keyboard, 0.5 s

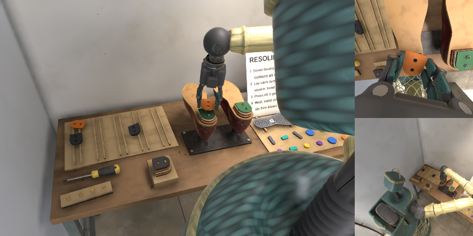R 134 587 739, 0 100 0, 99 0 -13, 50. Base. Camera 822, 2 67 74, 100 -3 0

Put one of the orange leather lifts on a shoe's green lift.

> d102 f4 s16 q15 x6
